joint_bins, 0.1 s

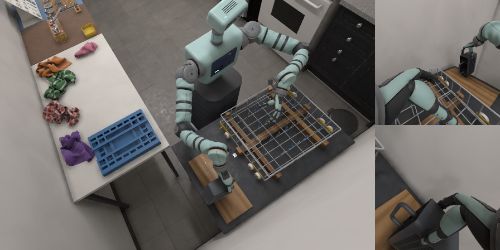R joints 51 49 -3 81 66 -109 46, 607 -442 1070, 1 -18 -98, 98 -17 4, 70, tips 12 -1 105, 19 83 106, 5 80 107. L joints 74 47 -54 110 86 -57 90, 472 -44 1109, -24 -67 -71, -94 33 0, 81, tips 12 10 103, 20 -89 104, 5 -89 105. Torso joints 278. Base. Camera 714 -620 2101, -41 20 -89, 60 79 -10

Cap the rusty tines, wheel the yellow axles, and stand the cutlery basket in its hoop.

129 126 124 131 124 126 131 174 128 128 128 128 128 128 128 128 128 128 128 128 128 128 128 128 255 128 128 128 128 128 128 128 128 128 128 128 128 128
